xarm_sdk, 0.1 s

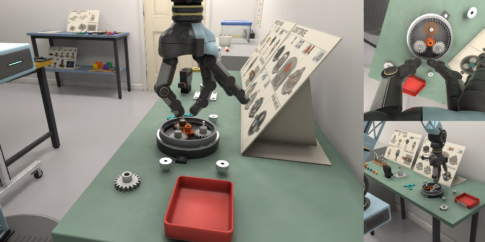R 649 3 113, 1 2 -100, 91 42 2, 12, tips 0 -19 176, 30 124 157, 0 17 178, -30 124 157. Camera 681 -534 313, -7 91 -40, 100 8 1
arm.set_servo_cartesian([649.2, 2.6, 112.6, 178.9, -0.5, 114.9])
arm.set_gripper_position(70)
arm.move_thumb(0.0, -19.2, 175.9)
arm.move_index(30.3, 124.3, 156.9)
arm.move_middle(0.0, 16.5, 178.1)
arm.move_ring(-30.3, 124.5, 157.2)

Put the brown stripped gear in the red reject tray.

arm.set_servo_cartesian([648.8, 5.4, 112.8, 178.9, -0.4, 114.9])
arm.set_gripper_position(91)
arm.move_thumb(0.0, -22.2, 175.9)
arm.move_index(30.3, 124.7, 156.5)
arm.move_middle(0.0, 20.0, 178.0)
arm.move_ring(-30.3, 124.8, 156.8)
